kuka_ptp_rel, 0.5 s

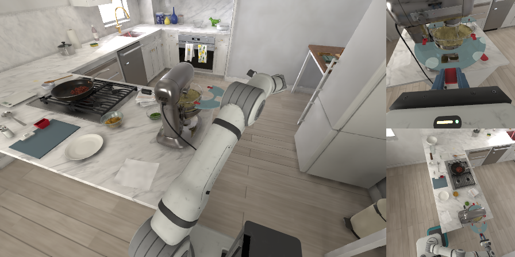R joints 108 50 60 53 89 67, 24 -674 274, 82 -8 -57, -10 -99 -1, 27. Torso joints 608. Base. Head -70 42. Camera -48 71 731, 25 -70 -67, -94 -34 0

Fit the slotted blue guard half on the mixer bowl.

PTP_REL {A1 -0.88, A2 4.47, A3 -8.65, A4 0.29, A5 1.36, A6 4.00}
GRIP(0.0)
